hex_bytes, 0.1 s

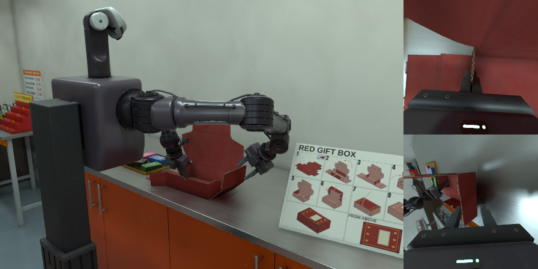R 152 492 1409, -55 68 49, 51 74 -44, 45. L -93 603 1668, 27 92 29, 73 0 -69, 3. Base. Camera 620, -1 24 97, 100 2 0

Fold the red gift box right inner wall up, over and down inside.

80384A8D9820802800980800800800800800800FF9800800800
